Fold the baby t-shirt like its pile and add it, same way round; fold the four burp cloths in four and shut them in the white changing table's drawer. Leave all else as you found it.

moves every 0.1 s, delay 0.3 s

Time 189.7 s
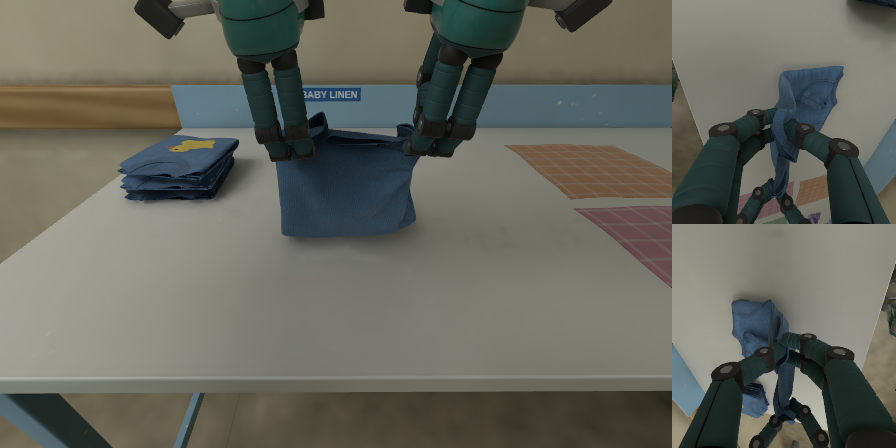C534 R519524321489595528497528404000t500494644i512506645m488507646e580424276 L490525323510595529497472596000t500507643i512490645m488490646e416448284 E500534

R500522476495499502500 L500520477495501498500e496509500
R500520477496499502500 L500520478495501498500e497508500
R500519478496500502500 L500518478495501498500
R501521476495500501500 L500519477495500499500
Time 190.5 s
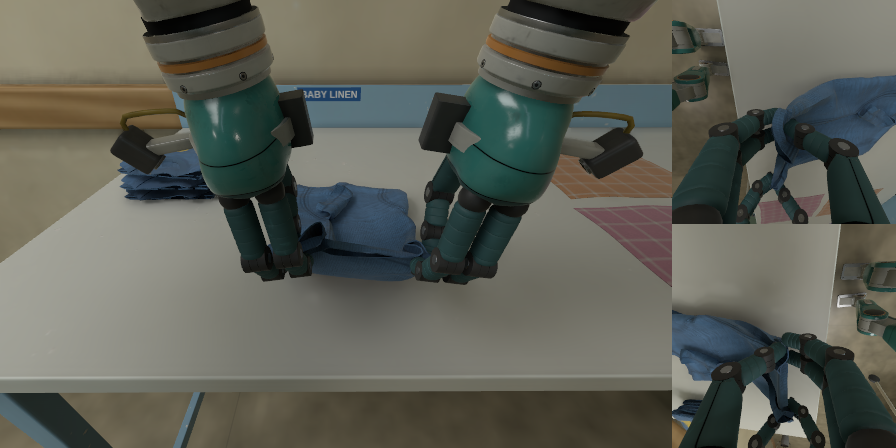C534 R519543300484598514498514401000t500494643i512506645m488507646e580432279 L490543303516598514497486599000t500507642i512490645m488490646e412457284 E500534

R500518477495499502500e500513504 L500516478495501499500
R501517477496499501500e499512504 L500516477495501499500
R500515478496499501500e500513504 L500514479496501499500t500486493
R500509486 L500509487
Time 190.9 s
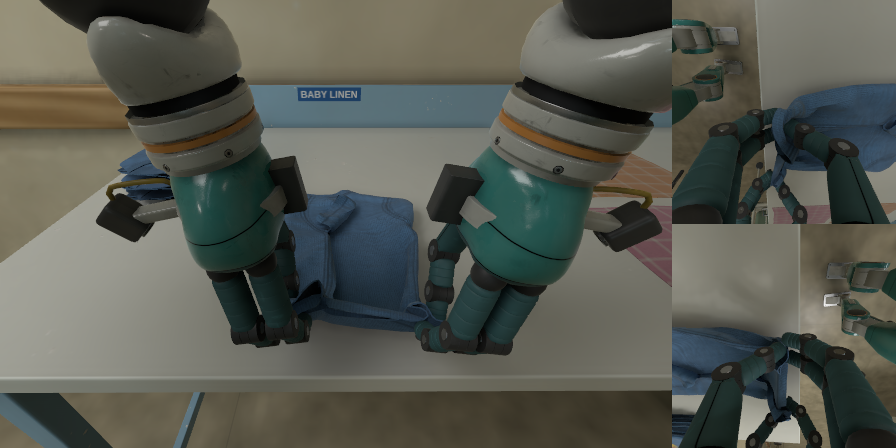C534 R519551289481598507499507400000t500494643i512506645m488507646e581438282 L490551293519598507499493600000t500507642i512490645m488490646e411463283 E500534

R500503496 L500503496499500500500
L500500499
R500500500
hold
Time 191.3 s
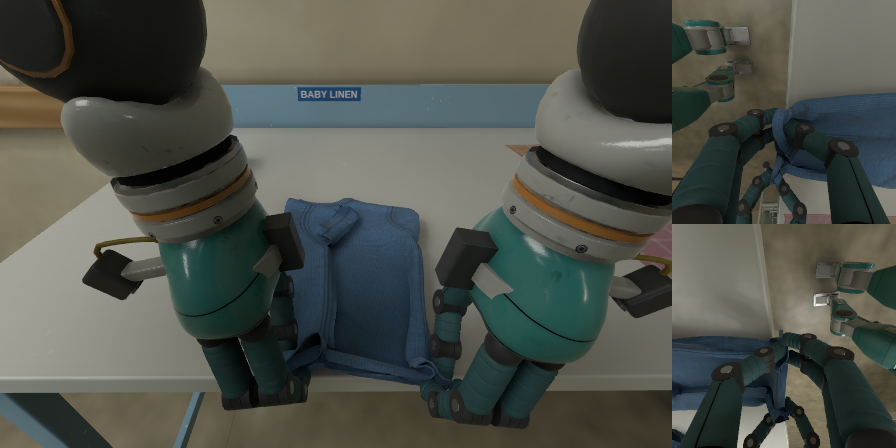C534 R519556282480598502500502400000t500494643i512506645m488507646e581443283 L490556286520598502500498600000t500507642i512490645m488490646e411468283 E500534

hold
hold
R501499500
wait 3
R500503500 L500503500
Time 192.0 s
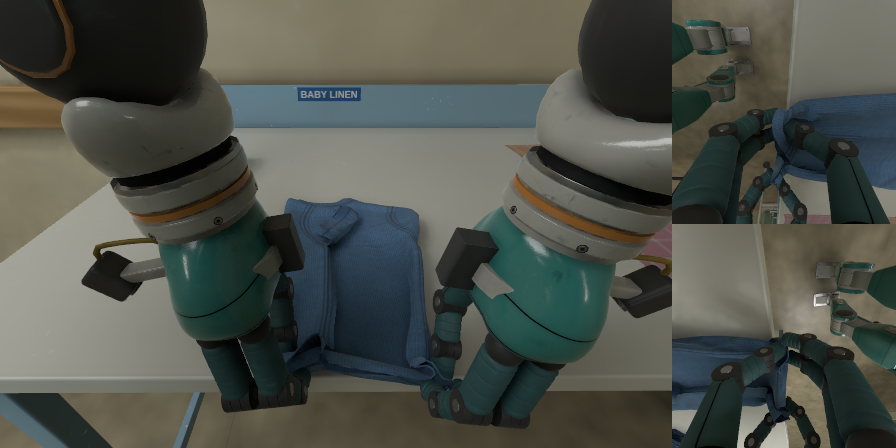C534 R519556282480598502500502400000t500494643i512506645m488507646e581443283 L490556285520598502500498600000t500507642i512490645m488490646e411468283 E500534

R500506500m500489495 L500505500
R500505499t500507497i500495498m500493497 L500504498t500491496i500509496m500510496
R500501498t500498500i500502500m500500499 L500501497t500502500i500500499m500501499
R500500497t500489502i500510502m500509501 L500500497t500511503i500493501m500493501
R500500497t500492502i500508502m500506501 L500500497i500494501m500494501
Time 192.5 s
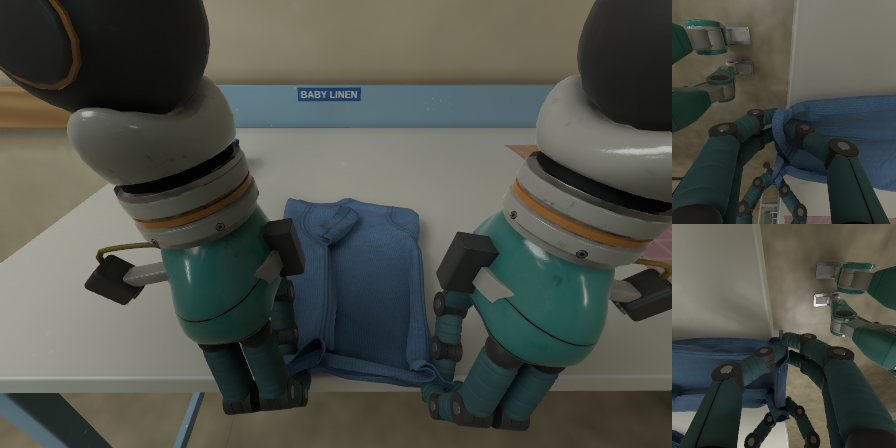C534 R520557282480598502500502400000t500494643i512506645m488507646e581444283 L490557285520598502500498600000t500507642i512490645m488490646e411469283 E500534

R500500497t500488502i500512501m500511501 L500500496t500515502i500490501m500489501
R499500497t500495500i500505500m500505500 L500500497t500506501i500495501m500495500
R499500497t500492500i500508500m500508500 L500500497t500507500i500493500m500493500
R500500497t500497500i500503500m500503500 L500500497t500503500i500496500m500496500
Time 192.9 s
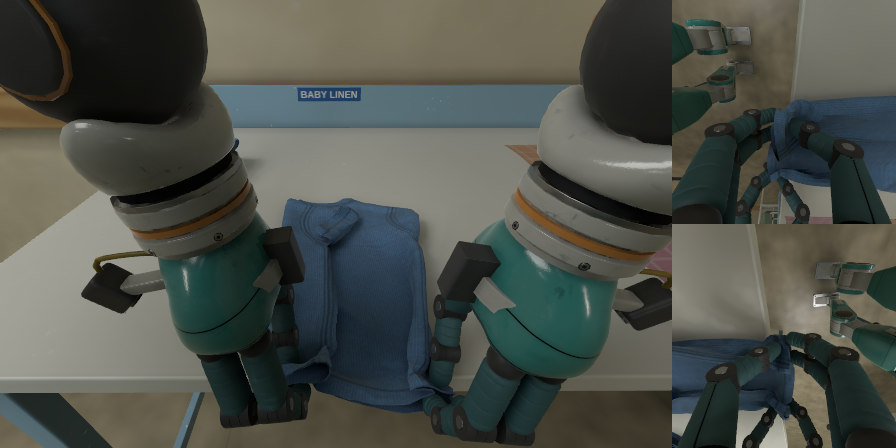C534 R520557281480598502500502400009t500486645i512512646m488512647e582445283 L490557284520598502500498600013t500515645i512485646m488485646e411469283 E500534

R501500497t500493500i500507500m500507500 L500500497t500506500i500493500m500494500
R500500497t500496500i500504500m500504500 L500500497t500503500i500496500
R500500497t500494500i500507500m500507500 L500500496t500506500i500494500m500494500e501497501
R500500497t500497500i500504500m500504500 L500500496t500503500i500497500m500496500
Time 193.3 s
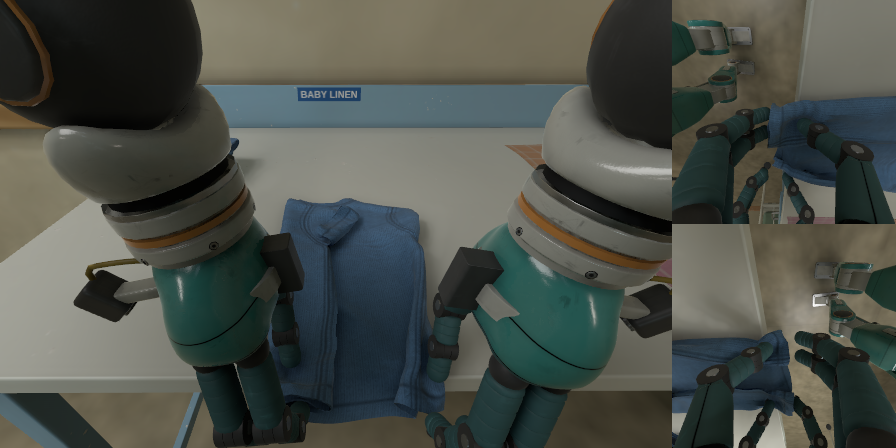C534 R519557280480598502500502400025t500478645i512520647m488520647e582445283 L490557283520598502500498600029t500524646i512478647m488478647e411469283 E500534

R500500497t500494500i500506500m500506500 L501500497t500506500i500494500m500494500
R500500497 L500500497
R501500496 L499500494
R502500496 L498500492i500498500
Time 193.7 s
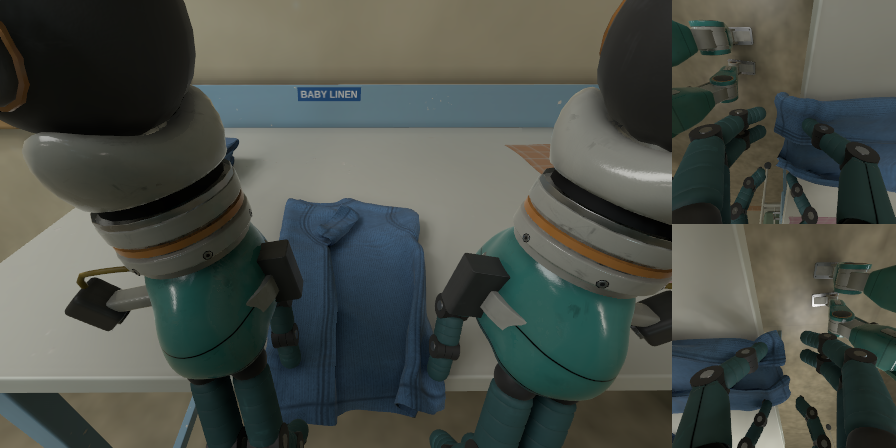C534 R519557278480598502500502400037t500472646i512527647m488526647e582445283 L490557281520598502500498600041t500530646i512472647m488472647e411469283 E500534

R502500497m500501500 L498500492
R502499497 L497499493
R503495498e501493498 L497495496
R504489500e502487496 L497489499
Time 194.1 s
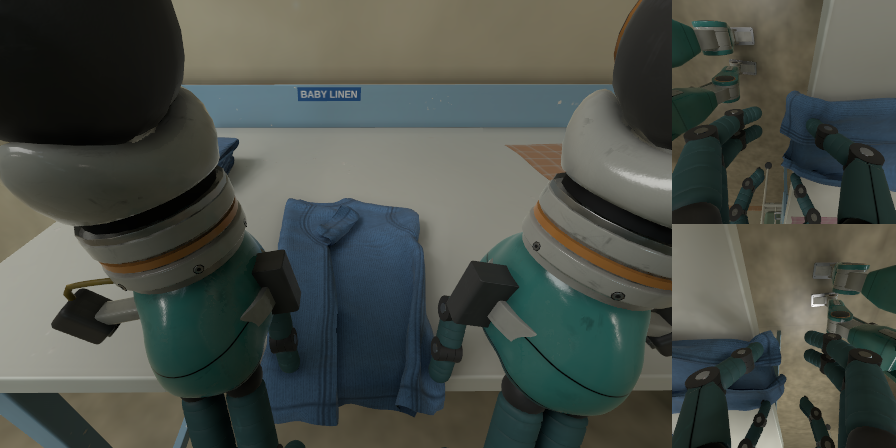C534 R520557277480598502500502400045t500468646i512531647m488530647e583446283 L490557279520598502500498600049t500534646i512468647m488468647e411469283 E500534

R504482501e504481493 L497482501
R504477501e505476491 L496477501
R504475502e505474489 L495475501
R504476503499499500500t500504500i500496500m500495500 L494476501500501500500t500496500i500504500m500504500
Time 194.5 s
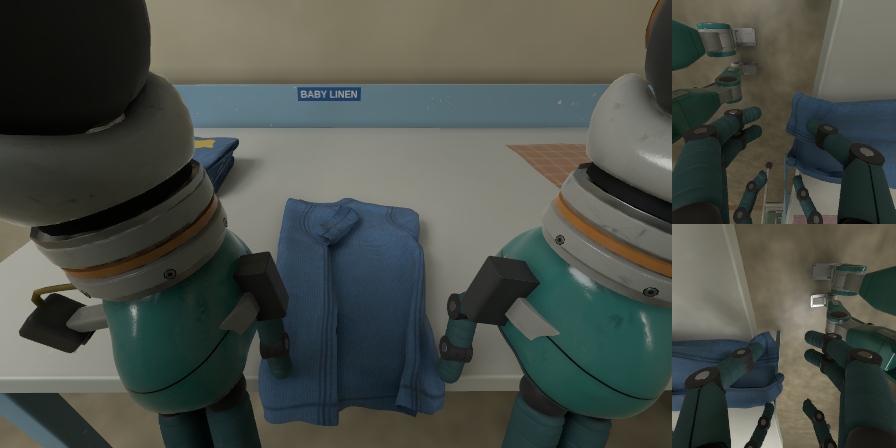C534 R521555276480598502500502400046t500468646i512531647m488531647e584443282 L488555277520598502500498600049t500534646i512467647m488467647e409468283 E500534

R504478506500494499500t500505500i500495500 L495477505501507501500t500488500i500512500m500512500
R504481510501487497500t500505500i500495500m500494500 L495481508501513503500t500494499i500504499m500505499
R503481517501484496500t500505500i500495500m500495500 L495482514501515503500t500498500i500502500m500502500
R503481522500484497500t500504499i500497499m500496499 L495482520501516503500t500498500i500501500m500501500
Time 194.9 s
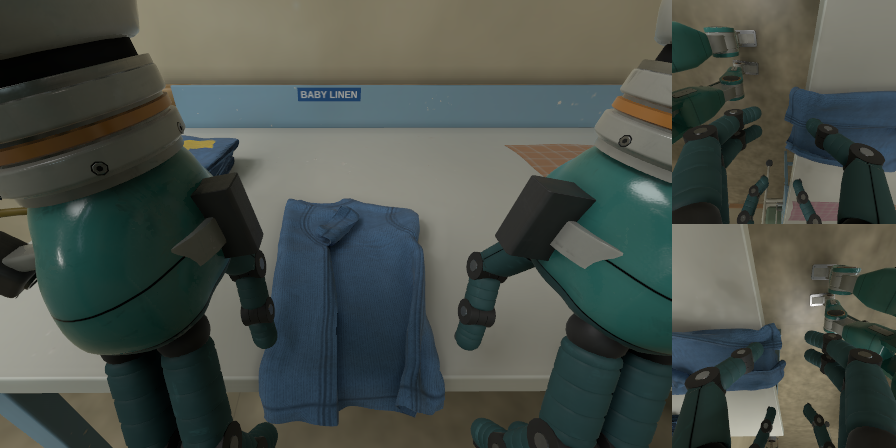C534 R523545277480598502501502400044t500469646i512530647m488530647e586433278 L486545277520598502500498600048t500533646i512468647m488468647e406460281 E500534

R504482528500484497500t500502500i500498500m500498500 L494482526501516503500t500490497i500508498m500508498
R505483532501484497500t500505499i500496499m500495499 L494483530501516504500t500497500i500503500m500503500
R504483536501483497500t500499500i500501500m500500501 L494483533502516503500t500497500i500502500m500502500e504488500
R504483539501483497500t500499500i500500501m500501500 L494483535502516503500t500491498i500507499m500507499
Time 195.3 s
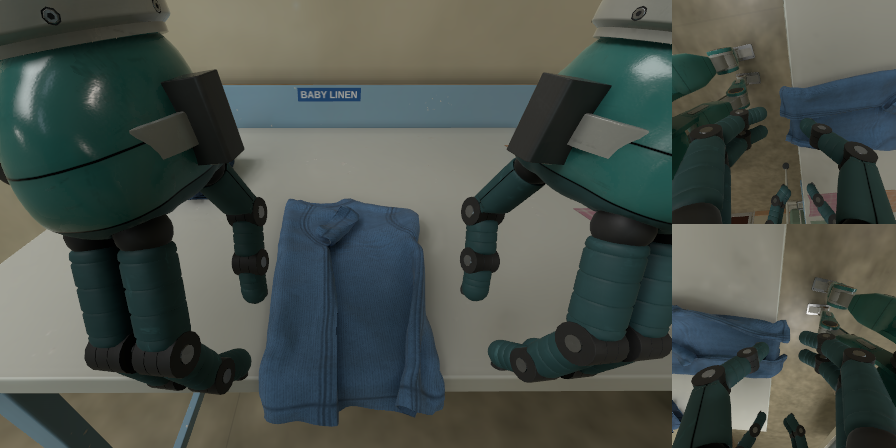C534 R525536284484599500522503402032t500475645i512524647m488523647e587426274 L484536283516599500522497598035t500526645i512474647m488474647e405453280 E500534

R505484541501484497500 L494483538501516504500t500499500i500501500m500501500
R505484542501484497500 L495484538501516503500t500503501i500500501
R504484542501484497500e490505507 L495485538502516503500t500506502m500497501
R504485541502483497500i500500499e487505508 L494485538502516503500
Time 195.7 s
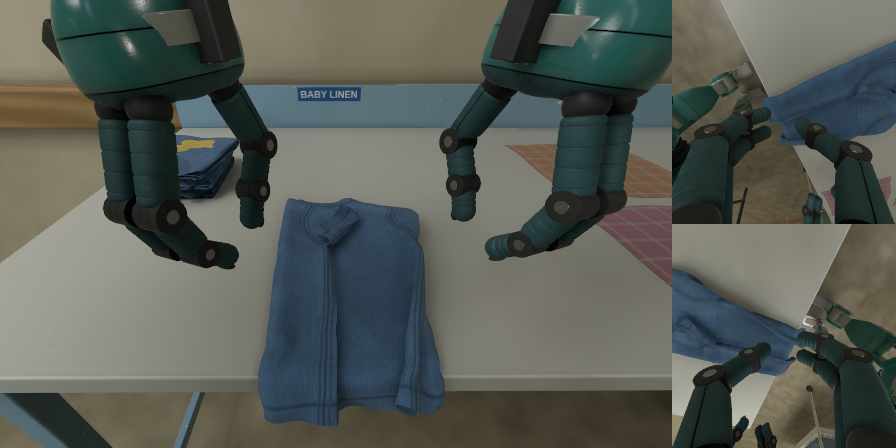C534 R527528299489599498545503411029t500476645i512523646m488522647e589428274 L481528297511599499544496590023t500519644i512479646m488480646e406448280 E500534

R504485539502483497500 L494486536502517503500
R504486537502484497500 L495486534502517503500
R503488533502484497500 L496487530502516504500
R503489527501485497500 L496489525502515504500
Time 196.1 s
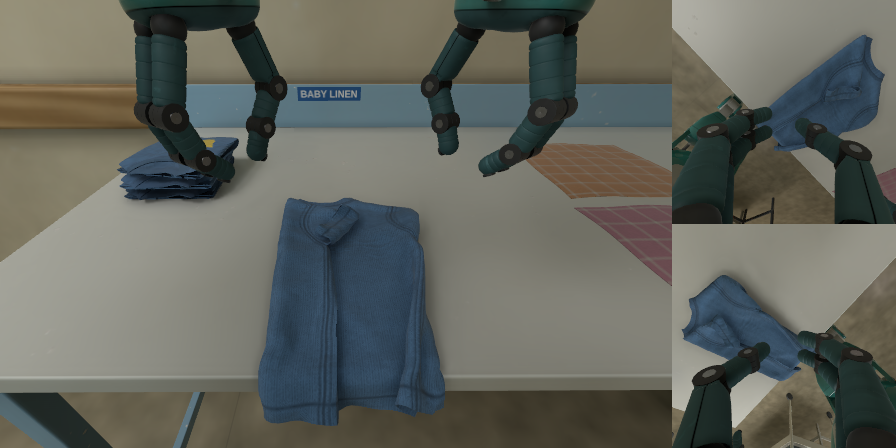C534 R529521318494600498565502424030t500476645i512523647m488523646e586431277 L478521314506600498564498577025t500521645i512479647m488479646e411447282 E500534

R502493516501491498500 L498493515501509502500
R501498505501497499500
hold
hold
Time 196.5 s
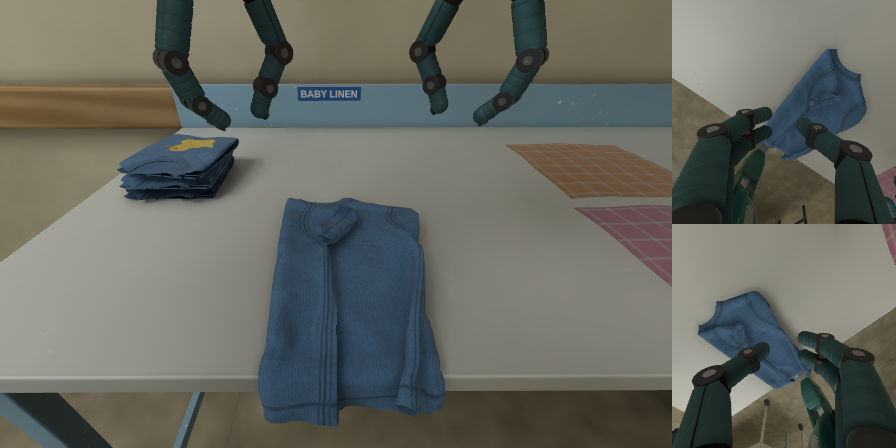C534 R531516332499600499581500441030t500476645i512523646m488523646e580434281 L476516327500600500581500559026t500522646i512479647m488479646e417447284 E500534

R499510503500494501500
R498520506500488502500t500503499i500498499m500497499
R498526508500486502500t500501500i500499500m500499500
R498526509501486502500t500504499i500497499m500496499
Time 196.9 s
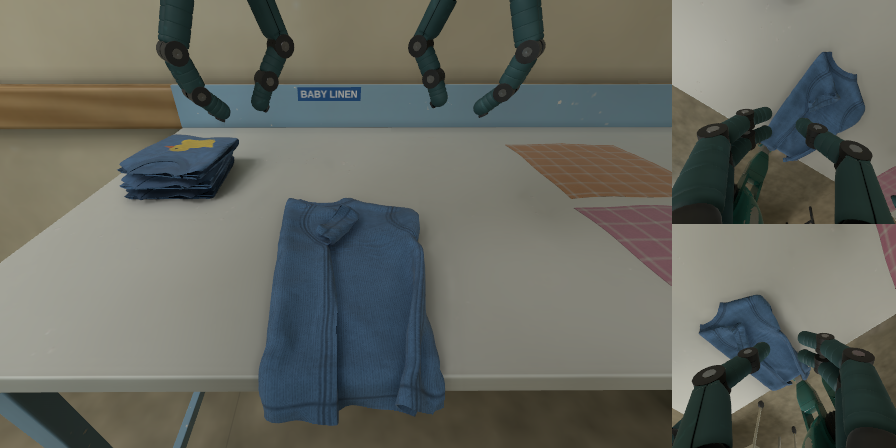C534 R531515333500600500583500444030t500476645i512523646m488523646e580434281 L476515328500600500582500557026t500522646i512479647m488479646e417447284 E500534

R498528508501487502500t500509497i500493498m500493498
R498528508501487502500t500498501i500501501m500501501
R498527508501486502500t500496502i500502502
R497526507500486502500t500495502
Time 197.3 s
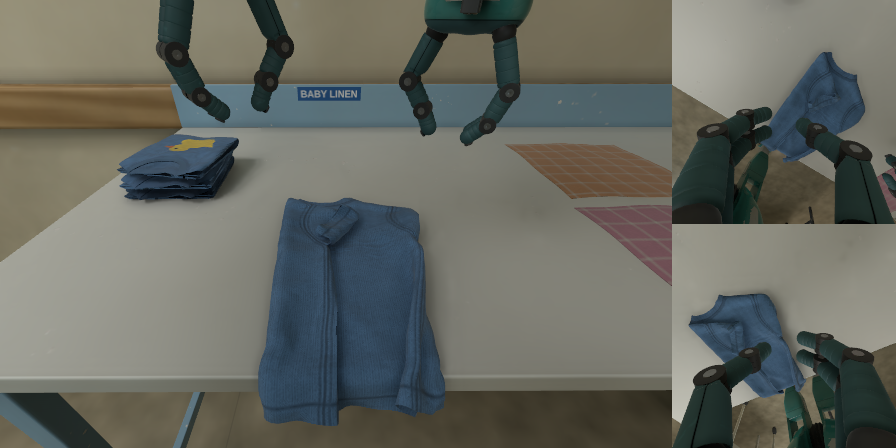C534 R530525337497600500592503461027t500478645i512522646m488521646e579442284 L476515328500600500582500557026t500522646i512479647m488479646e417447284 E500534

R498524505500486502500m500502500
R498521504501487501500
R499518503501493501500
R498517502e494509502
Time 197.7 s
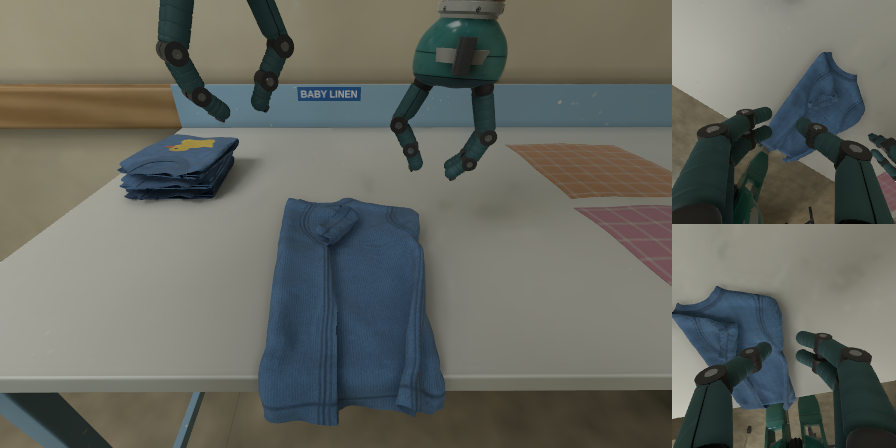C534 R529537340494600500598506480027t500477645i512522647m488521647e577452286 L476515328500600500582500557026t500522646i512479647m488479646e417447284 E500534

R498516502500500500500
R498514501
R499514501
R499512501
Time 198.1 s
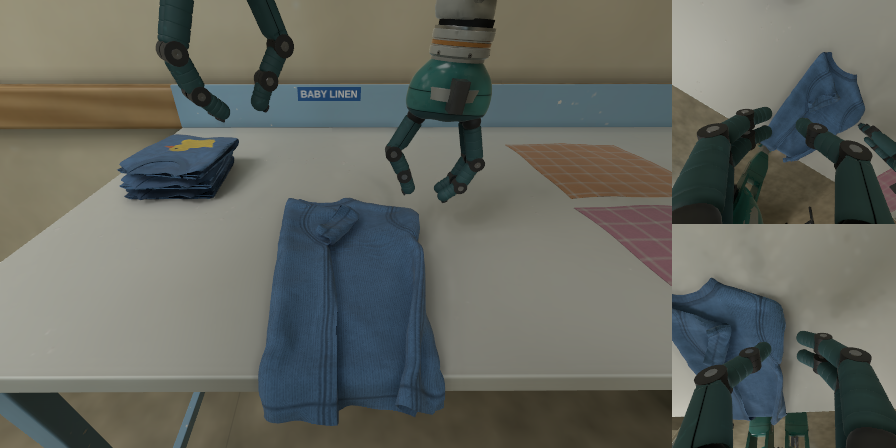C534 R528546341493600500599507492028t500477645i512522647m488522646e575458287 L476515328500600500582500557026t500522646i512479647m488479646e417447284 E500534

R499510501
R499510500
hold
hold
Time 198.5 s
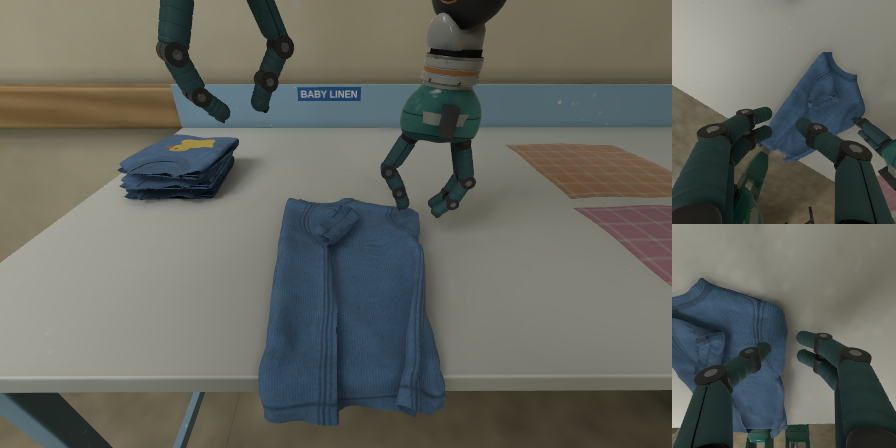C534 R527551342493600500599507492028t500477645i512522647m488522646e573462288 L476515328500600500582500557026t500522646i512479647m488479646e417447284 E500534

R500499501
hold
Rt500502500i500498499m500497500
R498501500t500504499i500496499m500497499
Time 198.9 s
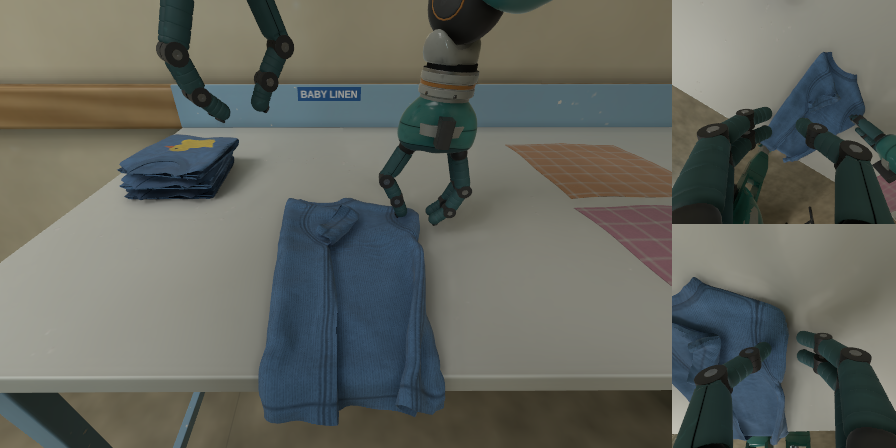C534 R527554342493600500599507492028t500477645i512522647m488522646e572464288 L476515328500600500582500557026t500522646i512479647m488479646e417447284 E500534

R496502500t500502500i500498500m500498500
R495502500t500504499i500496499m500497499
R496503500t500499500i500501500m500501500
R497505500i500501500m500500501
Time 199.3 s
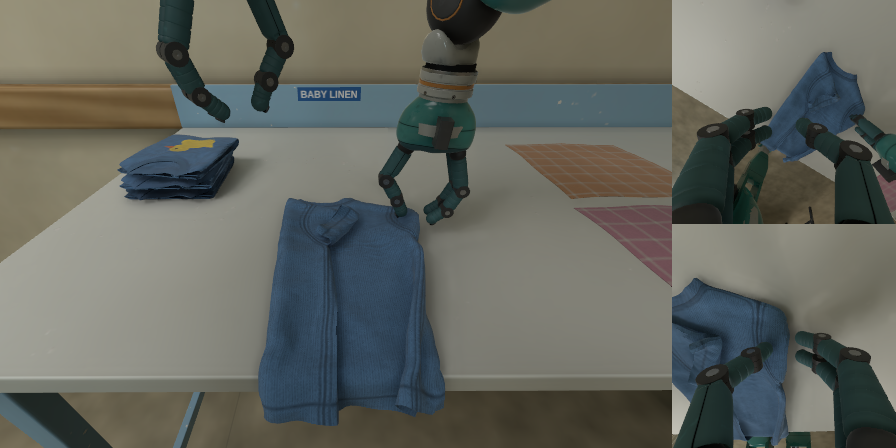C534 R526554342493600500599507492023t500479645i512520646m488520646e572464288 L476515328500600500582500557026t500522646i512479647m488479646e417447284 E500534

R499507500t500499501
R500508500
R501508500t500502500i500498500m500498500
Rt500506498i500495499m500495498
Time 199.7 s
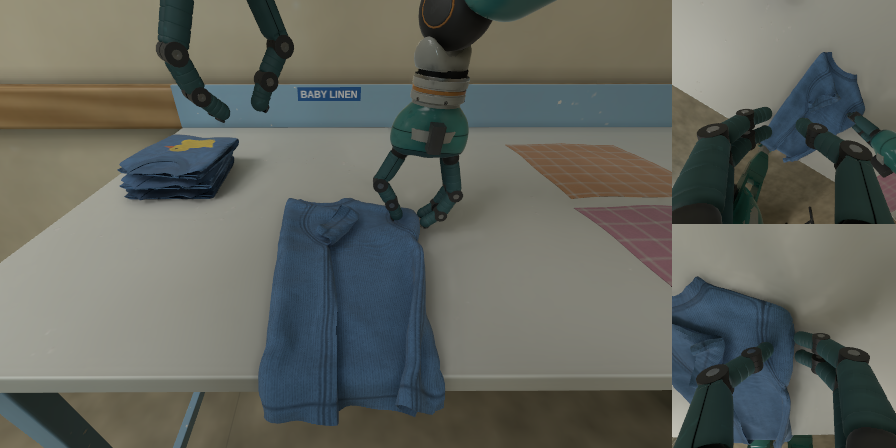C534 R525556342493600500599507492023t500479645i512519646m488520646e570465288 L476515328500600500582500557026t500522646i512479647m488479646e417447284 E500534

R500501500
R500501500t500503499m500498499
Ri500499500
Rt500499501i500501501m500501501
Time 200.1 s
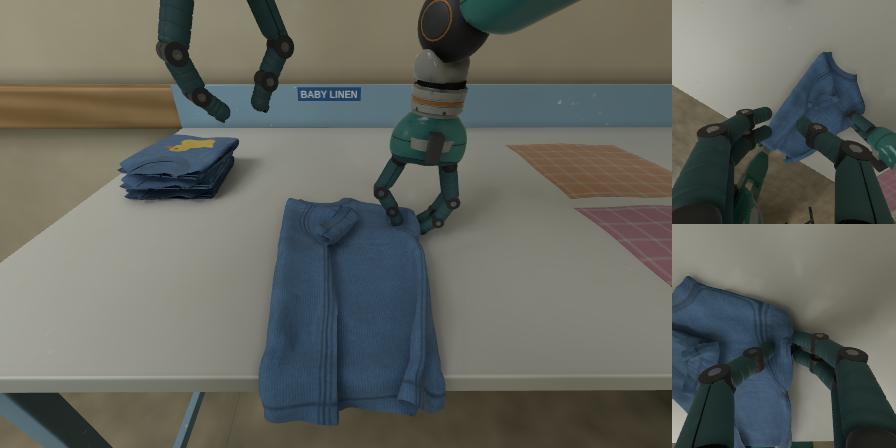C534 R525558342493600500599507492017t500483644i512517646m488517646e570467288 L476515328500600500582500557026t500522646i512479647m488479646e417447284 E500534

hold
R499500500t500498501
hold
R498501500t500498501
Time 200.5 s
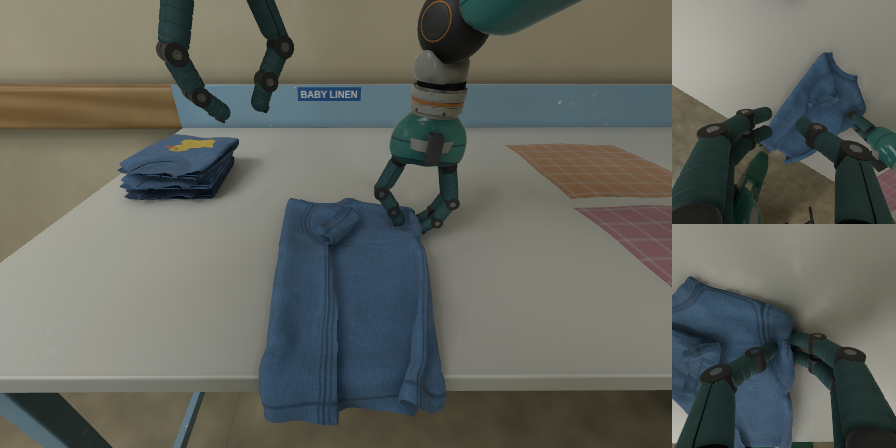C534 R525559342493600500599507492015t500484644i512516646m488516646e570467288 L476515328500600500582500557026t500522646i512479647m488479646e417447284 E500534

hold
R498501500t500504499i500496499m500497499
Rt500509497i500493498m500493498
R498501500t500511496i500490497m500491497
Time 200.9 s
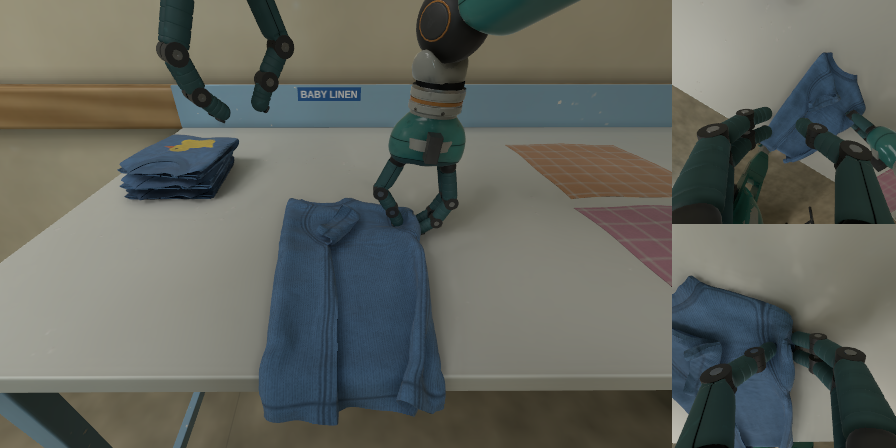C534 R525559342493600500599507492017t500483645i512516646m488517646e570467288 L476515328500600500582500557026t500522646i512479647m488479646e417447284 E500534

R499500500t500509496m500492497
R499500500t500506498i500494498m500494498
Rt500505498m500495499
R499500500
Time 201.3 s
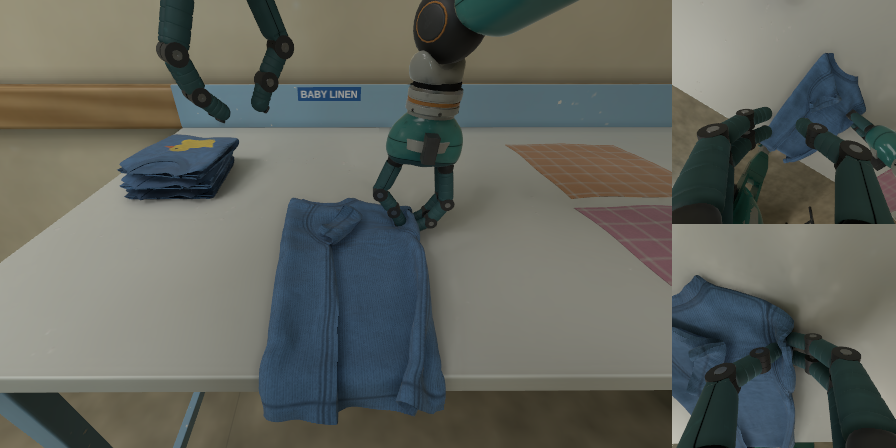C534 R524559342493600500599507492002t500491642i512509644m488510644e569467288 L476515328500600500582500557026t500522646i512479647m488479646e417447284 E500534

Rt500505498i500495498
Ri500495499m500496499
hold
Rt500506498
Ri500495498m500495498
hold
Rt500507498i500494498
hold
R500499500m500494498
R499495500t500507497i500493497
R498492500
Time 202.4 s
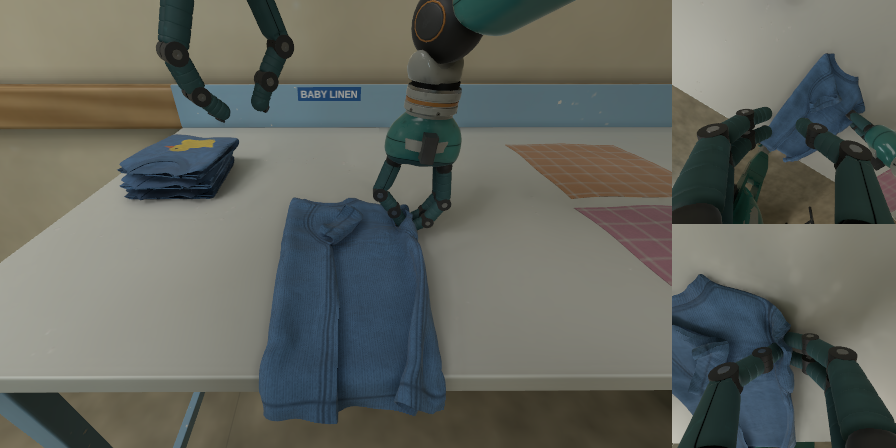C534 R523559342493600500599507492000t500493643i512508645m488508644e569467288 L476515328500600500582500557026t500522646i512479647m488479646e417447284 E500534

R498490500
R498490500
R497490500
R496491500
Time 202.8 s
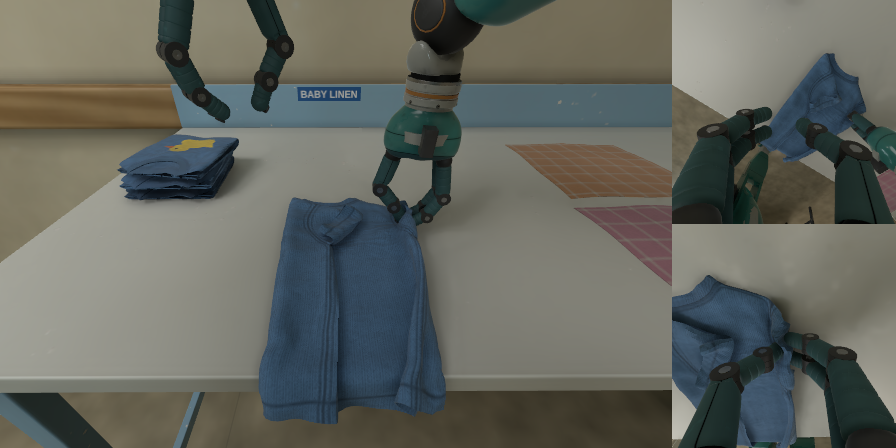C534 R523556342493600500599507492000t500493643i512508645m488508645e569466288 L476515328500600500582500557026t500522646i512479647m488479646e417447284 E500534

R495492500
R493493500
R492493500
R491494500
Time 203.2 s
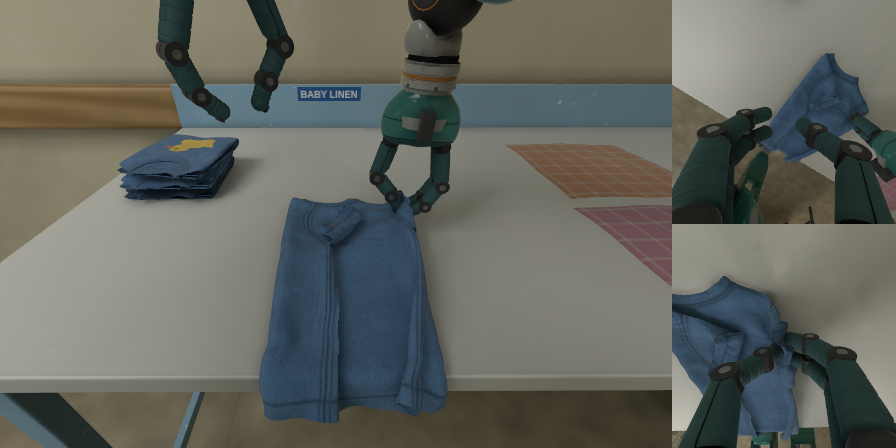C534 R522552342493600500599507492000t500493643i512508645m488508645e569463289 L476515328500600500582500557026t500522646i512479647m488479646e417447284 E500534

R490495500
R490497500
R492500500
R492503499
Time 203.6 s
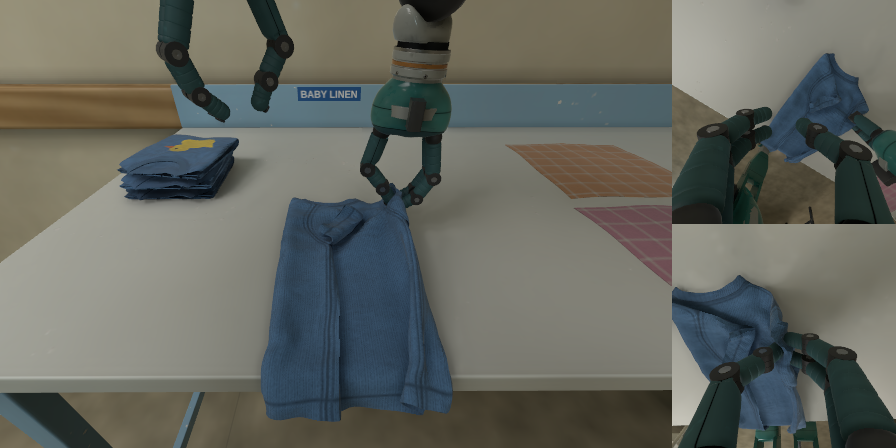C534 R518549342493600500599507492000t500493643i512508645m488508645e567462289 L476515328500600500582500557026t500522646i512479647m488479646e417447284 E500534

R492504499
R492505500
R493505500
R494504500
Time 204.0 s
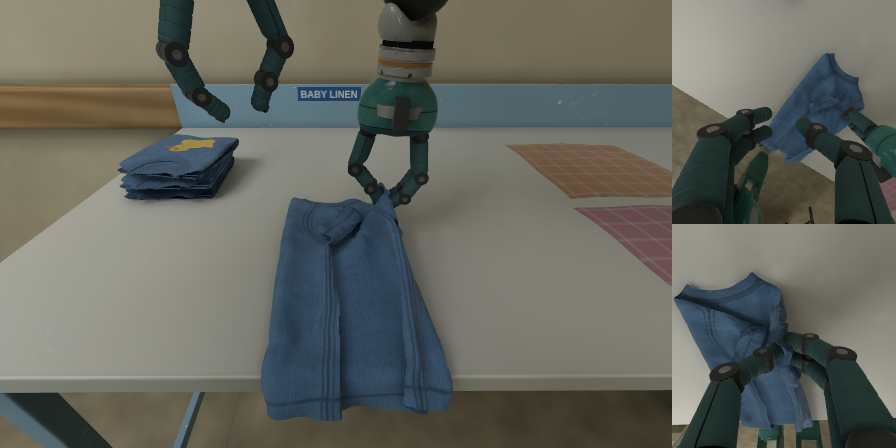C534 R514549341493600500599507492000t500493643i512508645m488508645e564462289 L476515328500600500582500557026t500522646i512479647m488479646e417447284 E500534

R497501500501500500500
R499500500
hold
hold
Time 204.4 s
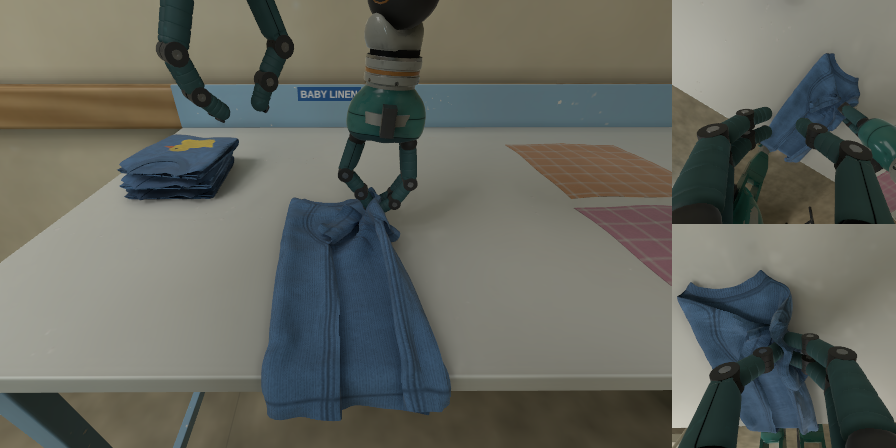C534 R511551341493600500599507492000t500493643i512508645m488508645e561464289 L476515328500600500582500557026t500522646i512479647m488479646e417447284 E500534

hold
hold
hold
hold
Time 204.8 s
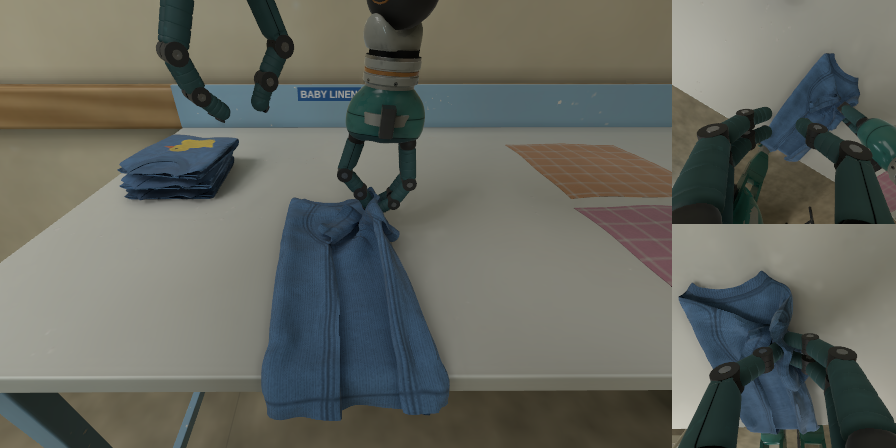C534 R511551341493600500599507492000t500493643i512508645m488508645e561464289 L476515328500600500582500557026t500522646i512479647m488479646e417447284 E500534

R499503500
R497506500
R496507500
R495507500
R496507500
R497506500t500507497
R498503500t500504498i500496498m500497499
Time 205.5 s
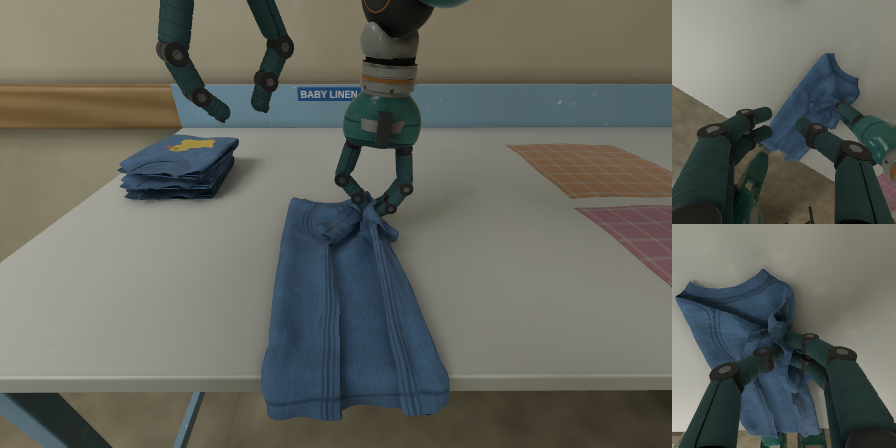C534 R510553341493600500599507492000t500493643i512508645m488508645e560466289 L476515328500600500582500557026t500522646i512479647m488479646e417447284 E500534

R498501500t500497501i500502501m500502501
Rt500492502i500506501m500506501
Rt500492502i500506501m500506501
Ri500505501
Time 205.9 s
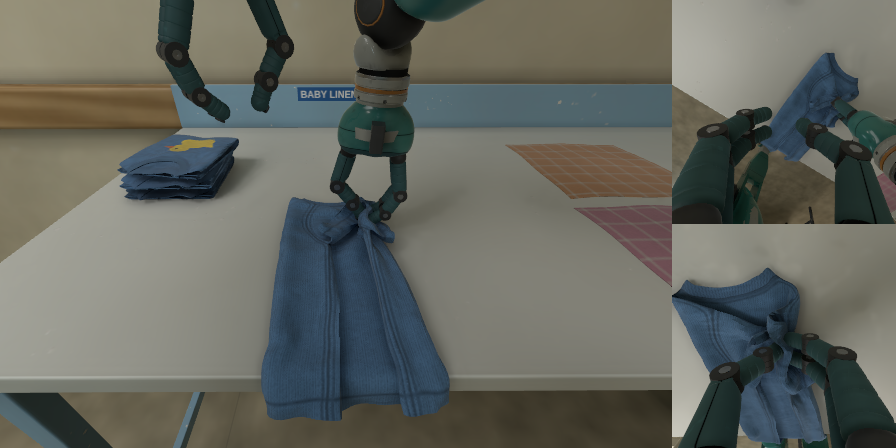C534 R509555341493600500599507492000t500493643i512508645m488508645e558468289 L476515328500600500582500557026t500522646i512479647m488479646e417447284 E500534

Rt500496501i500504501m500504501
Ri500503500
Rt500496500i500504500m500504500
R499500500
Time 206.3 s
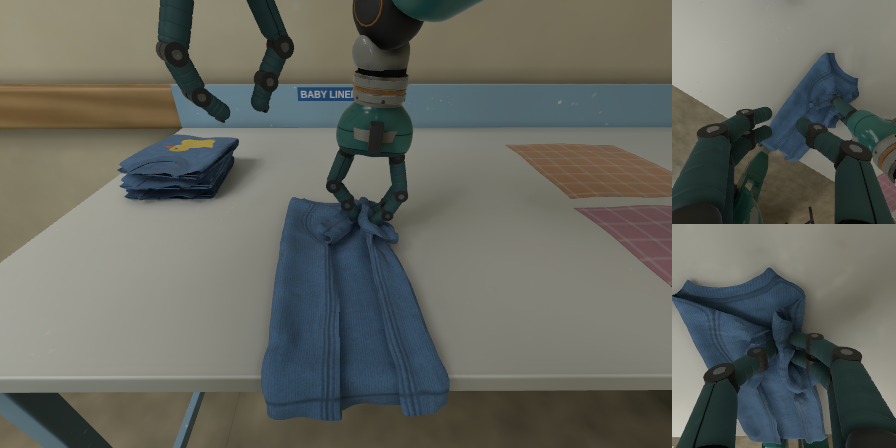C534 R508555341493600500599507492011t500485645i512513646m488514646e558468289 L476515328500600500582500557026t500522646i512479647m488479646e417447284 E500534

hold
R499500500
Rt500497500i500503500m500503500
hold
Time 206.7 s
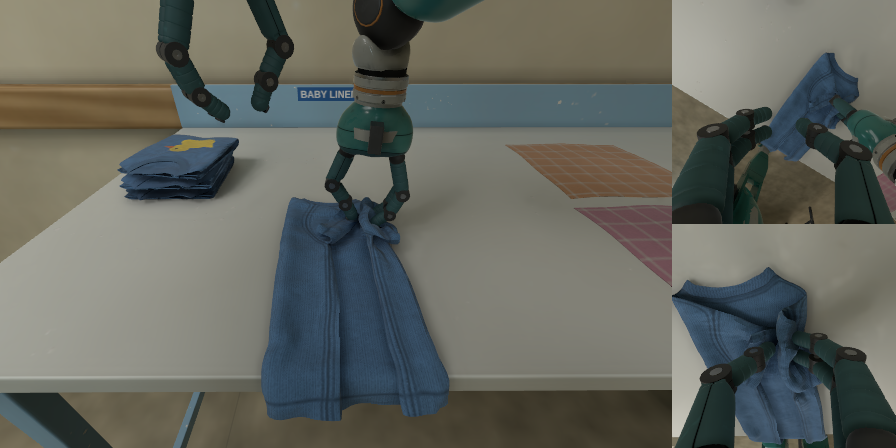C534 R508555341493600500599507492019t500481645i512517647m488517646e558468289 L476515328500600500582500557026t500522646i512479647m488479646e417447284 E500534

R499500500t500498500
hold
Rt500498500i500502500m500503500
Ri500502500
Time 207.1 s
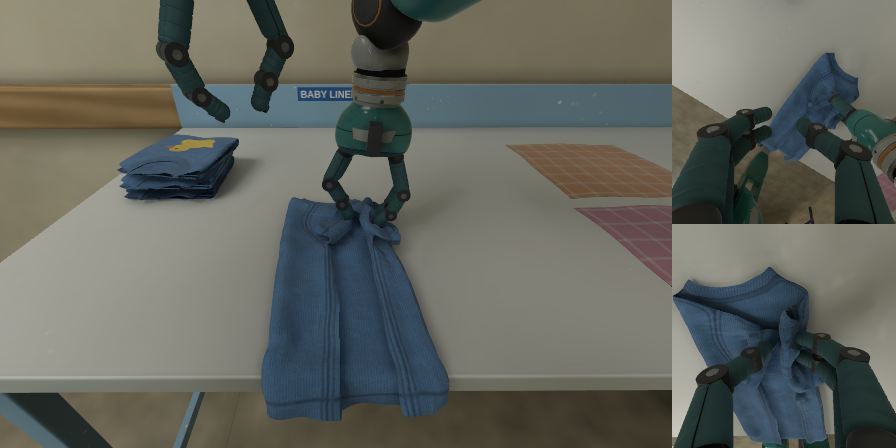C534 R508555341493600500599507492025t500478645i512520647m488520646e557468289 L476515328500600500582500557026t500522646i512479647m488479646e417447284 E500534

R500499500
R500495500
R501489500
R502486500
R502486500
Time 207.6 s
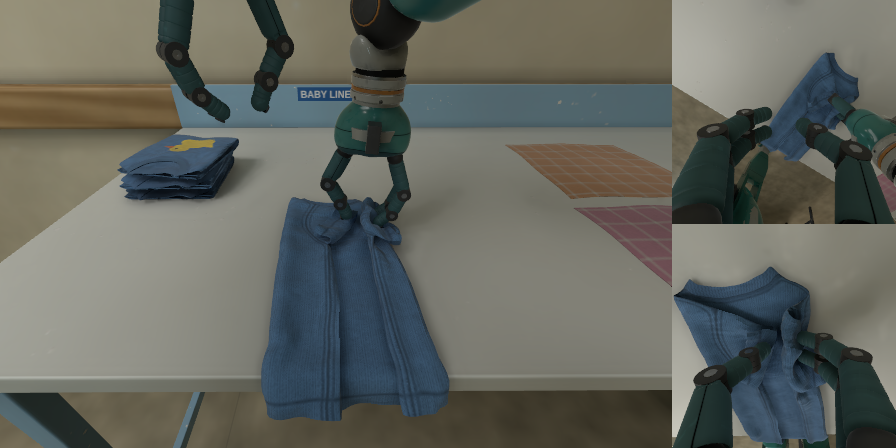C534 R508555341493600500599507492029t500476645i512522647m488523646e557468289 L476515328500600500582500557026t500522646i512479647m488479646e417447284 E500534

R502485500
R502485500
R501487500
R501489500
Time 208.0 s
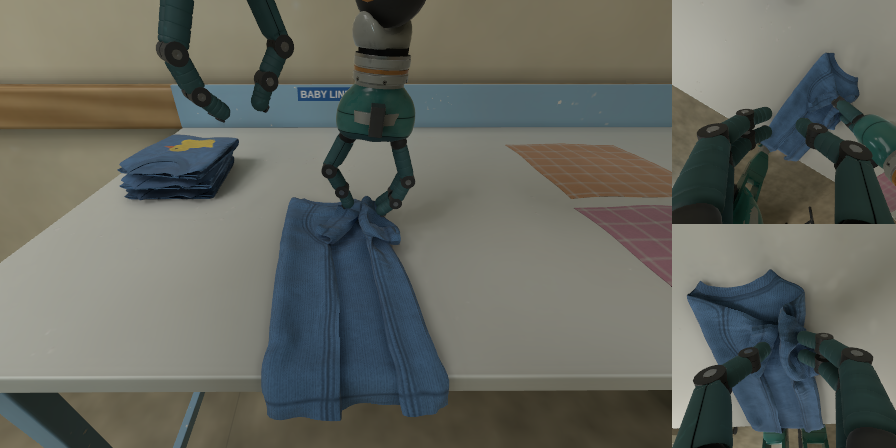C534 R508550341493600500599507492030t500476645i512523647m488523646e559464289 L476515328500600500582500557026t500522646i512479647m488479646e417447284 E500534

R501493500
hold
hold
hold
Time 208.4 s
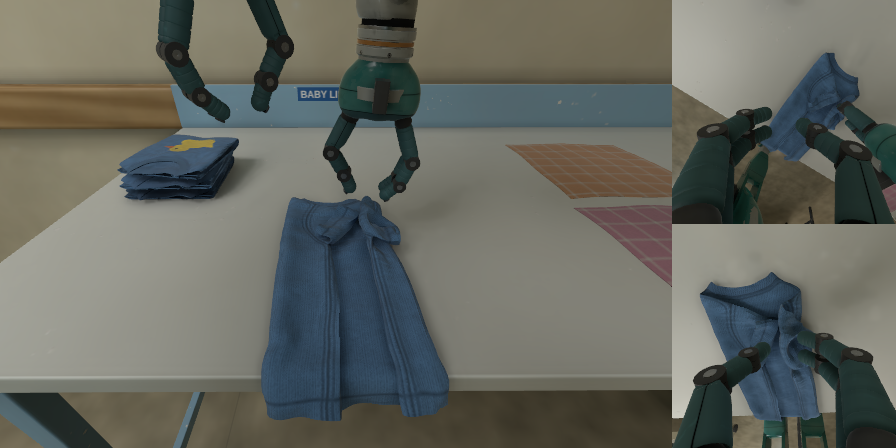C534 R509544341493600500599507492030t500476645i512523647m488523646e561460289 L476515328500600500582500557026t500522646i512479647m488479646e417447284 E500534

R500500500500505500500t500491500i500509500m500508500
R500500500500509500500t500489500i500511500m500511500
R500500500500511499500
R500500499499512499500e496495499
R500500499499512499500t500498500
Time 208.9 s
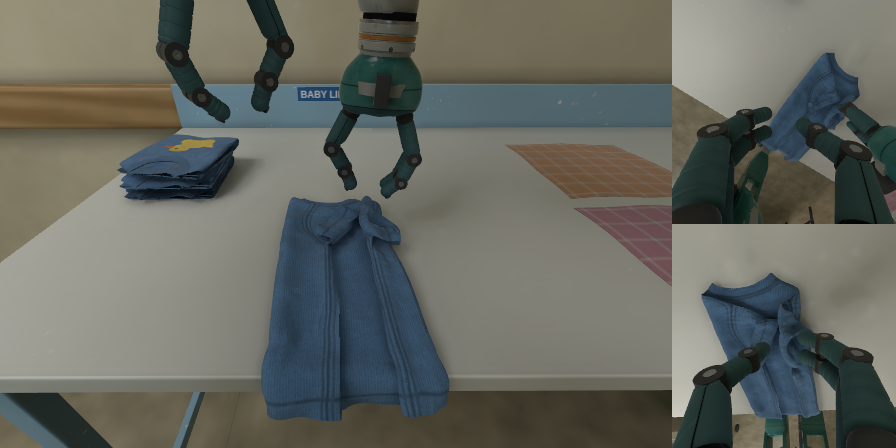C534 R509543341493600500599507489033t500474645i512524647m488525646e561460289 L476515328500600500582500557026t500522646i512479647m488479646e417447284 E500534

R500500499500511500500i500501500
R501501499500511500500
R501500499500511499500
R500500499500511499500
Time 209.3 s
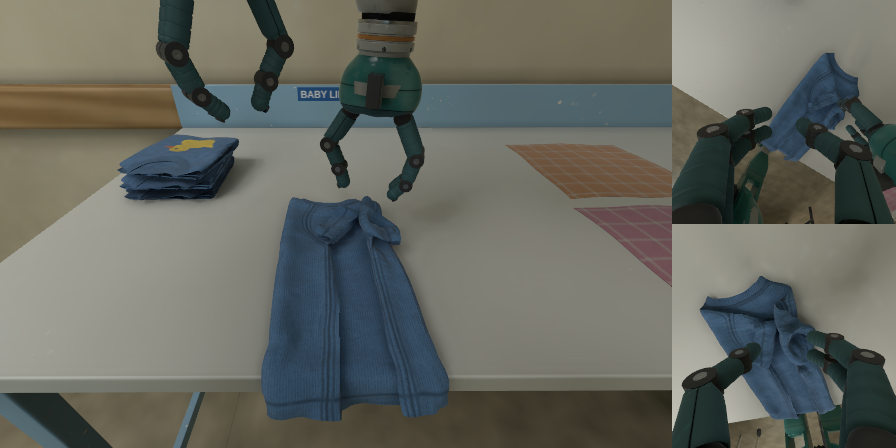C534 R509543341494600501596506472051t500465645i512533647m488534646e560458289 L476515328500600500582500557026t500522646i512479647m488479646e417447284 E500534

R500501499500512500500
R500500499500512500500
R500500500500511499500
R500500499499511499500
